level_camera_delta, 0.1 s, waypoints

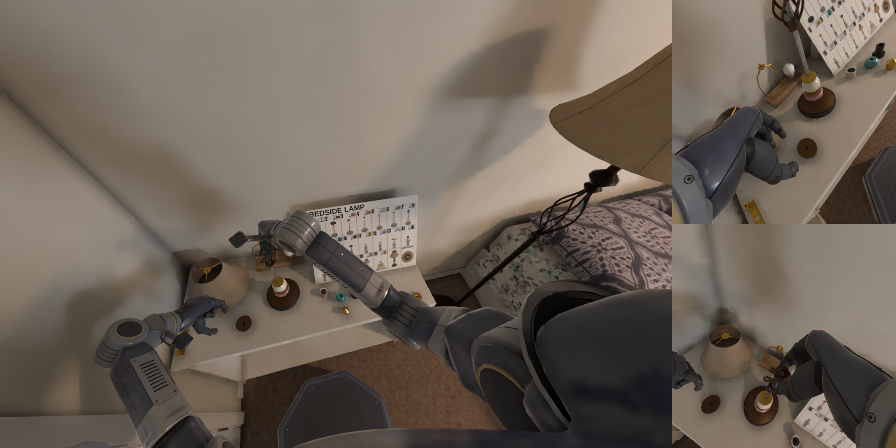R -197 524 336, -34 94 -11, -39 -4 92, 9, tips 15 31 124, 15 64 125, 7 45 63, -10 43 56, -22 42 51. L -343 690 203, 20 98 -4, -20 0 -98, 26, tips 15 -18 124, 15 -76 126, 6 -44 74, -10 -40 66, -21 -39 60. Base. Camera 832, 0 77 64, 100 0 0

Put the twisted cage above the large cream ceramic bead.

R500530500499500500491t501511497i502488497m500500500r500500500l501499500 L501500500500500499501t500500500i500500500m500500499r500500500l500500500 B500500500
